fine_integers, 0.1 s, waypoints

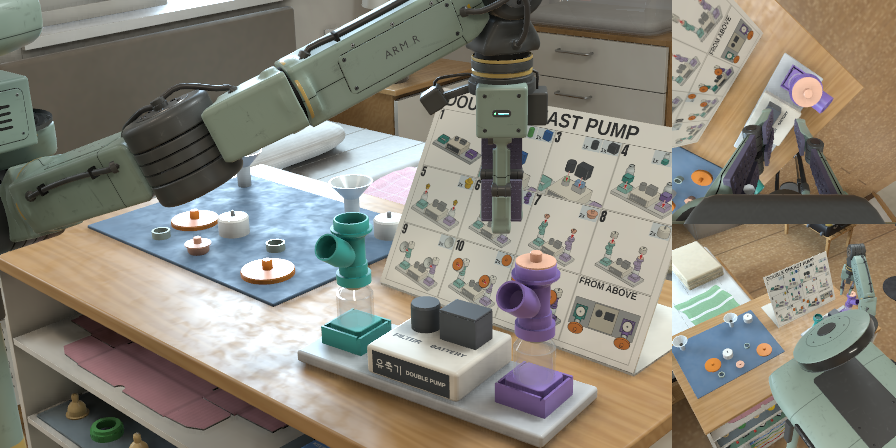R 541 -515 231, 0 0 -100, -80 -60 0, 27. Base. Camera -326 -1173 634, 64 68 -35, 71 -70 -5
54066,-51538,23108,28089,-14009,-53,2690,0,0,0

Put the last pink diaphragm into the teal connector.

54689,-43752,23108,28109,-14037,-20,2690,40,8,-7
